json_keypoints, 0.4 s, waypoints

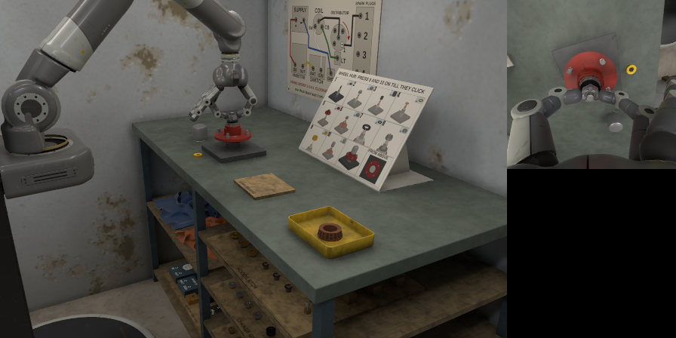R 651 129 124, 0 0 -100, -93 36 0, 25, tips 0 -27 158, 30 124 157, 0 21 160, -30 125 157. Base. Camera -48 -1168 484, 48 80 -35, 85 -52 -1
{"arm": {"points": [650.9, 128.7, 244.3, 671.5, 120.4, 124.2, 629.6, 136.7, 124.3], "thumb": [0.0, -27.3, 157.5], "index": [30.3, 124.2, 157.1], "middle": [0.0, 20.9, 160.5], "ring": [-30.3, 124.7, 156.8]}, "base": [0.0, 0.0, 0.000]}

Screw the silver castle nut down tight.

{"arm": {"points": [651.3, 128.5, 243.7, 661.9, 121.4, 123.7, 639.9, 135.5, 123.8], "thumb": [0.0, -18.3, 153.9], "index": [30.3, 112.0, 166.5], "middle": [0.0, 8.7, 153.2], "ring": [-30.3, 112.7, 166.5]}}
